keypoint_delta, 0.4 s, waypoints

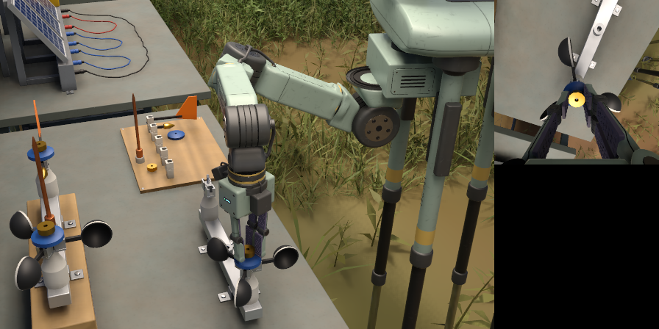R -4 705 900, 0 100 0, 77 0 64, 24. Base. Camera 859, 0 51 86, 100 1 0

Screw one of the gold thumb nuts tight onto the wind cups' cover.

R501500499483499509516499492 B500500500
